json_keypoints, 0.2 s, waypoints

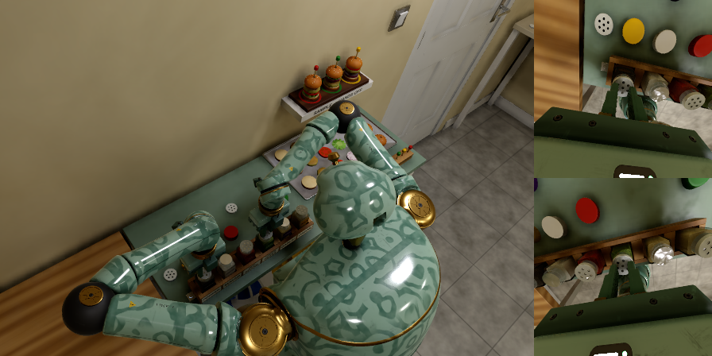R 330 -16 119, 0 -1 -100, 0 -100 1, 18. L 330 202 120, 0 0 -100, 0 -100 0, 18. Base. Camera -96 442 1144, 44 -44 -78, -62 -78 9
{"right": {"points": [329.8, -15.1, 239.3, 329.7, 3.2, 119.2, 329.5, -34.5, 119.4]}, "left": {"points": [330.2, 202.6, 239.7, 330.2, 183.5, 119.7, 330.3, 221.5, 119.7]}, "base": [0.0, 0.0, 0.000]}

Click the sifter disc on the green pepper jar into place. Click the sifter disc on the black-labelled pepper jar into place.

{"right": {"points": [329.8, -15.0, 237.5, 329.7, 3.2, 117.4, 329.6, -34.5, 117.6]}, "left": {"points": [330.5, 202.6, 237.8, 330.7, 183.6, 117.8, 330.8, 221.6, 117.8]}, "base": [0.1, 0.1, 0.000]}
